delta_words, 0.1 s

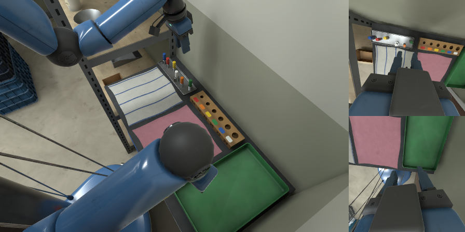R 37 475 142, 11 98 15, 74 2 -67, 56. L 25 466 596, 20 97 11, 51 0 -86, 27. Base. Camera 695, -1 84 54, 100 1 0

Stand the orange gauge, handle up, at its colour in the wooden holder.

R left 11 up 4 away 3 tipaway 3 ccw 8 tipright 3 L right 1 away 5 tipaway 1 tipright 1 B500500500
